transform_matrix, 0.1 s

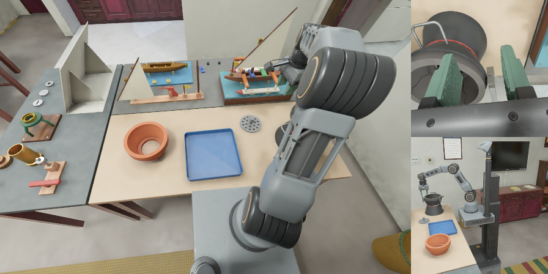R 512 -198 285, 1 1 -100, 99 17 1, 46. Base. Head -5 57. Camera 16 160 738, 54 -5 -84, -8 -100 0
matrix: -0.172 0.985 0.005 0.512 0.985 0.172 0.010 -0.198 0.009 0.007 -1.000 0.285; gripper: 0.046
base: 0.000 0.000 0.000
head: -0.084 0.996

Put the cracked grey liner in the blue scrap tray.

matrix: -0.173 0.985 -0.004 0.485 0.985 0.173 0.013 -0.246 0.014 -0.001 -1.000 0.276
